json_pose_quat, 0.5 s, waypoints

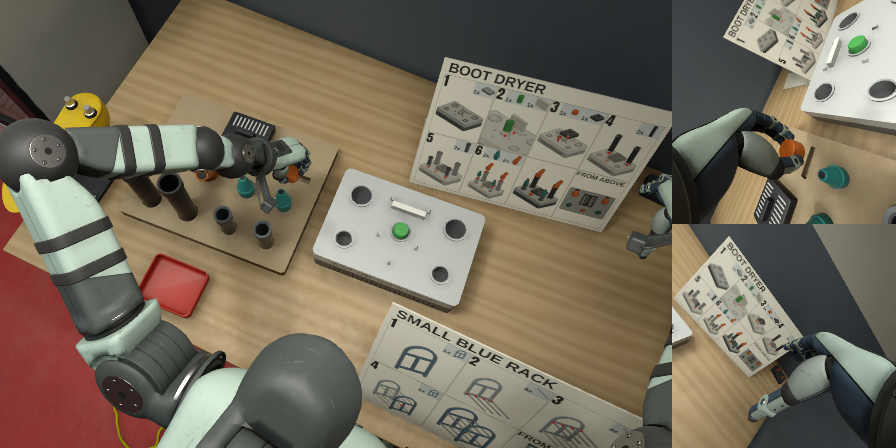R 563 -317 374, 0 0 -100, 98 22 0, 81, tips 13 -10 103, 18 89 104, 3 90 105, -11 90 102. L 490 232 154, 1 0 -100, -91 40 -1, 22, tips 13 -22 104, 20 -55 105, 5 -58 105, -8 -36 47. Base. Camera 106 -39 1124, 32 15 -94, 44 -90 1
{"right": {"position": [0.563, -0.317, 0.374], "rotation": [0.001, 0.626, 0.780, 0.000], "gripper": 0.081, "thumb": [0.013, -0.010, 0.103], "index": [0.018, 0.089, 0.104], "middle": [0.003, 0.090, 0.105], "ring": [-0.011, 0.090, 0.102]}, "left": {"position": [0.490, 0.232, 0.154], "rotation": [0.004, -0.546, 0.838, -0.002], "gripper": 0.022, "thumb": [0.013, -0.022, 0.104], "index": [0.020, -0.055, 0.105], "middle": [0.005, -0.058, 0.105], "ring": [-0.008, -0.036, 0.047]}, "base": [0.000, 0.000, 0.000]}

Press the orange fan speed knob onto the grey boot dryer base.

{"right": {"position": [0.563, -0.318, 0.374]}, "left": {"position": [0.462, 0.113, 0.145], "rotation": [0.004, -0.439, 0.898, -0.004], "gripper": 0.007, "thumb": [0.015, -0.040, 0.099], "index": [0.019, -0.049, 0.103], "middle": [0.004, -0.047, 0.101]}}
